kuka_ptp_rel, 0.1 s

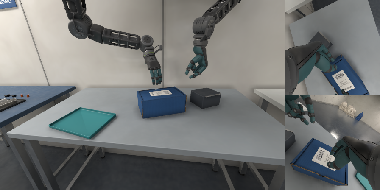R joints -37 9 -73 94 107 71 -80, 7 88 161, 2 12 -99, 99 -11 1, 26, tips 15 26 124, 21 67 125, 4 67 125, -12 68 122. L joints -39 72 -39 135 15 -54 151, 94 225 201, -8 -68 -73, -8 -73 68, 6, tips 15 -32 124, 16 -62 125, 6 -43 74, -10 -41 66. Torso joints 654. Base. Camera 672 -141 366, -91 19 -37, 23 97 -6

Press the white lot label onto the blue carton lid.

R: PTP_REL {A1 1.03, A2 -2.85, A3 -0.03, A4 -4.00, A5 -0.11, A6 -0.34, A7 0.96}
R: GRIP(20.0)
R: SET_thumb({thumb_x 0.5, thumb_y 4.5, thumb_z -1.2})
R: SET_index({index_x 0.0, index_y -3.5, index_z -0.9})
R: SET_middle({middle_x 0.0, middle_y -2.3, middle_z -0.8})
L: GRIP(6.4)
